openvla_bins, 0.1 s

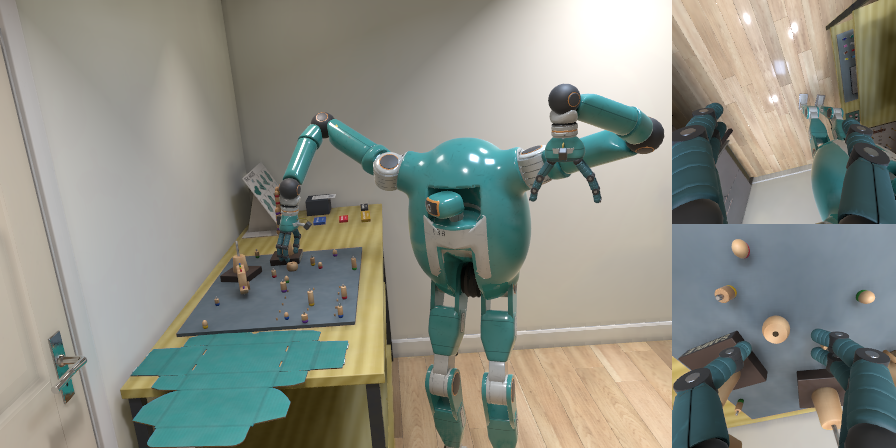R -161 104 2131, -2 95 32, -40 29 -87, 66, tips 0 -45 146, 12 37 146, -12 38 147. L 562 -69 1504, 10 96 26, -90 -2 44, 126, tips 0 75 145, 12 -74 147, -12 -74 147. Base. Camera 1560, -11 -96 -26

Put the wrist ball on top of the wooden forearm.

129 128 130 128 128 128 117 128 126 128 128 128 128 128 128 128 128 128 128 128 128 128 255 128 128 128 128 128 128 128 128 128 128 128 128
